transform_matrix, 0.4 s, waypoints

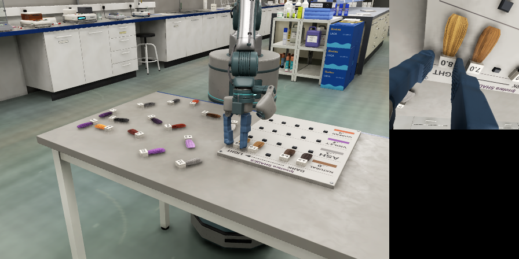R 671 -52 30, 21 0 -98, 50 86 11, 35. Base. Camera 1616 -144 478, -92 -6 -39, -6 100 0
matrix: -0.840 0.501 0.210 0.671 0.512 0.859 0.000 -0.052 -0.180 0.108 -0.978 0.030; gripper: 0.035
base: 0.000 0.000 0.000

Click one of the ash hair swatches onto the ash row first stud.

matrix: -0.840 0.501 0.208 0.670 0.512 0.859 -0.001 -0.052 -0.180 0.105 -0.978 0.040
